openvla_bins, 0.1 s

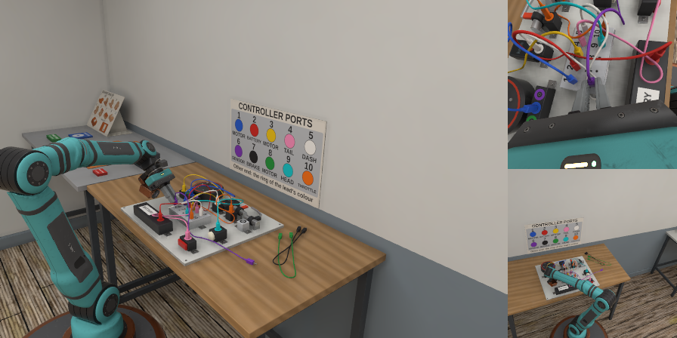R -321 121 1563, 55 83 -3, -47 28 -84, 12. Base. Camera 725, 3 -94 -33

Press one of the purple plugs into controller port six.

128 129 128 128 128 128 0 128 128 128
